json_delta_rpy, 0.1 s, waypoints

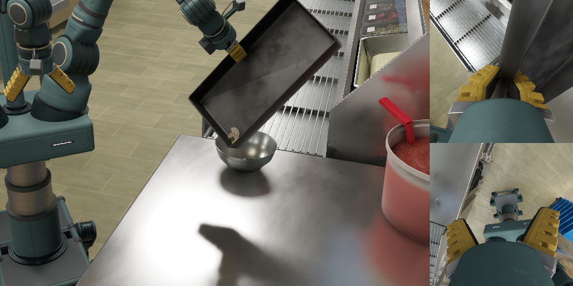R 465 13 341, 0 0 -100, 0 -100 0, 87. L 397 535 352, -18 67 -72, 98 5 -20, 2. Camera 1659 -149 885, -78 39 -49, 43 90 3

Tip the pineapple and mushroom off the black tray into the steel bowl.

{"right": {"position": {"x": -0.3, "y": -0.3, "z": 0.1}}, "left": {"position": {"x": -25.4, "y": 16.7, "z": 1.6}, "rotation": {"roll": 8.8, "pitch": 2.9, "yaw": -1.1}, "grip": 0.00}}
